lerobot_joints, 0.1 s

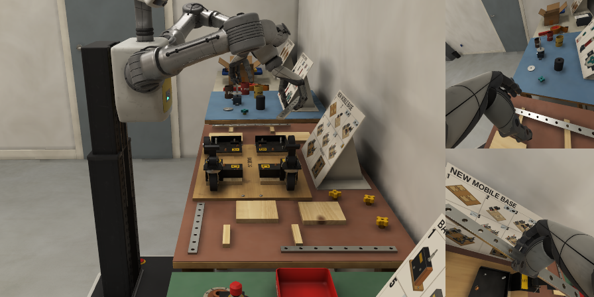R joints 101 55 -84 110 -109 84 -85, 585 -107 1092, -1 0 -100, 96 -28 -1, 20, tips 16 33 134, 25 69 135, 7 69 135, -11 68 131. L joints 100 99 -102 119 -95 102 -10, 428 481 1072, 28 4 -96, 62 -77 15, 82, tips 11 -2 134, 25 -100 135, 7 -100 135, -12 -100 131. Torso joints 737. Base. Camera 393 -1780 1508, -3 94 -33, 100 3 -2
{"right_j1.pos": 101.3, "right_j2.pos": 54.6, "right_j3.pos": -84.2, "right_j4.pos": 110.3, "right_j5.pos": -109.4, "right_j6.pos": 84.1, "right_j7.pos": -84.7, "right_grip.pos": 19, "right_thumb_x.pos": 15.6, "right_thumb_y.pos": 32.7, "right_thumb_z.pos": 134.1, "right_index_x.pos": 25.2, "right_index_y.pos": 68.6, "right_index_z.pos": 135.2, "right_middle_x.pos": 7.3, "right_middle_y.pos": 68.8, "right_middle_z.pos": 135.0, "right_ring_x.pos": -10.9, "right_ring_y.pos": 68.2, "right_ring_z.pos": 130.6, "left_j1.pos": 99.8, "left_j2.pos": 98.8, "left_j3.pos": -101.8, "left_j4.pos": 118.8, "left_j5.pos": -95.2, "left_j6.pos": 102.0, "left_j7.pos": -10.4, "left_grip.pos": 79, "left_thumb_x.pos": 10.6, "left_thumb_y.pos": -1.9, "left_thumb_z.pos": 134.1, "left_index_x.pos": 25.0, "left_index_y.pos": -99.6, "left_index_z.pos": 135.4, "left_middle_x.pos": 6.6, "left_middle_y.pos": -99.6, "left_middle_z.pos": 135.4, "left_ring_x.pos": -11.5, "left_ring_y.pos": -99.9, "left_ring_z.pos": 131.1, "t1.pos": 736.9, "forward.pos": 0.0, "left.pos": 0.0, "turn_left.pos": 0.0}

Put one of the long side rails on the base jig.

{"right_j1.pos": 100.9, "right_j2.pos": 48.6, "right_j3.pos": -83.2, "right_j4.pos": 108.8, "right_j5.pos": -110.9, "right_j6.pos": 80.9, "right_j7.pos": -87.9, "right_grip.pos": 5, "right_thumb_x.pos": 13.7, "right_thumb_y.pos": 56.9, "right_thumb_z.pos": 125.9, "right_index_x.pos": 22.8, "right_index_y.pos": 55.7, "right_index_z.pos": 131.2, "right_middle_x.pos": 6.9, "right_middle_y.pos": 62.8, "right_middle_z.pos": 132.8, "right_ring_x.pos": -10.9, "right_ring_y.pos": 64.2, "right_ring_z.pos": 129.7, "left_j1.pos": 99.8, "left_j2.pos": 98.8, "left_j3.pos": -101.8, "left_j4.pos": 118.9, "left_j5.pos": -95.1, "left_j6.pos": 102.0, "left_j7.pos": -10.4, "left_grip.pos": 79, "left_thumb_x.pos": 10.7, "left_thumb_y.pos": -2.3, "left_thumb_z.pos": 134.1, "left_index_x.pos": 25.0, "left_index_y.pos": -99.4, "left_index_z.pos": 135.4, "left_middle_x.pos": 6.5, "left_middle_y.pos": -100.1, "left_middle_z.pos": 135.4, "left_ring_x.pos": -11.5, "left_ring_y.pos": -99.8, "left_ring_z.pos": 131.0, "t1.pos": 737.1, "forward.pos": 0.0, "left.pos": -0.1, "turn_left.pos": 0.0}
